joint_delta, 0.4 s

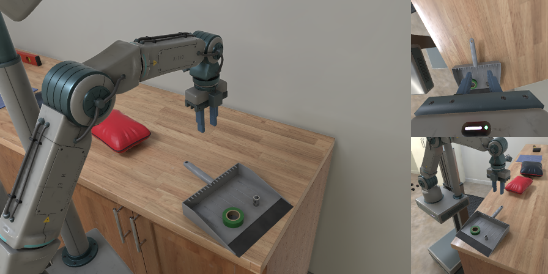R joints -98 31 3 71 0 78 100, -47 569 225, -3 0 -100, -2 100 0, 35. Torso joints 536. Camera 583 42 765, -63 52 -58, 66 75 -4

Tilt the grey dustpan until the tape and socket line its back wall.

R550601499421507476439500
